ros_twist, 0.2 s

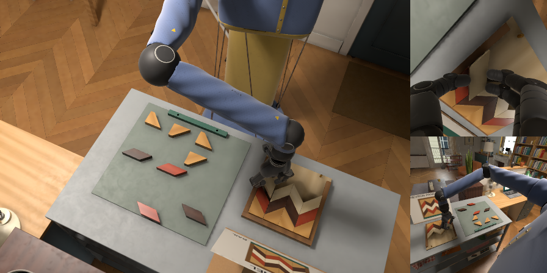R 711 107 63, 1 -1 -100, -51 86 -1, 28, tips 0 -27 159, 15 24 161, -15 24 160. Camera 1303 -52 1411, -48 -7 -88, -18 98 2

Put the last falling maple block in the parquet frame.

twist: {linear: {x: 0.004, y: -0.001, z: -0.024}, angular: {x: 0.02, y: 0.01, z: -0.05}}
gripper: {position: 0.013}
thumb: {thumb_x: 0.000, thumb_y: 0.000, thumb_z: 0.000}
index: {index_x: 0.000, index_y: 0.000, index_z: 0.000}
middle: {middle_x: 0.000, middle_y: 0.000, middle_z: 0.000}
